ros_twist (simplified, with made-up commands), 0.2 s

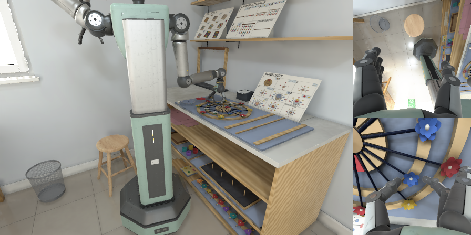R 187 -596 842, 3 3 -100, 83 56 4, 46, tips 0 -33 145, 23 98 133, 0 31 147, -23 97 134. L 410 330 1315, 0 0 -100, 0 -100 0, 126, tips 0 76 145, 23 -74 147, 0 -74 147, -23 -74 147. Base. Camera -1142 111 1308, 89 -24 -38, -26 -96 -2

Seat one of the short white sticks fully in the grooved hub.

right_twist: {linear: {x: -0.001, y: -0.001, z: 0.007}, angular: {x: 0.00, y: 0.00, z: 0.00}}
right_gripper: {position: 0.046}
right_thumb: {thumb_x: 0.000, thumb_y: 0.000, thumb_z: 0.000}
right_index: {index_x: 0.000, index_y: 0.015, index_z: -0.016}
right_middle: {middle_x: 0.000, middle_y: 0.000, middle_z: 0.000}
right_ring: {ring_x: 0.000, ring_y: 0.006, ring_z: 0.001}
left_twist: {linear: {x: 0.000, y: 0.000, z: 0.000}, angular: {x: 0.00, y: 0.00, z: 0.00}}
left_gripper: {position: 0.126}
left_thumb: {thumb_x: 0.000, thumb_y: 0.000, thumb_z: 0.000}
left_index: {index_x: 0.000, index_y: 0.000, index_z: 0.000}
left_middle: {middle_x: 0.000, middle_y: 0.000, middle_z: 0.000}
left_ring: {ring_x: 0.000, ring_y: 0.000, ring_z: 0.000}
cmd_vel: {linear: {x: 0.000, y: 0.000}, angular: {z: 0.00}}
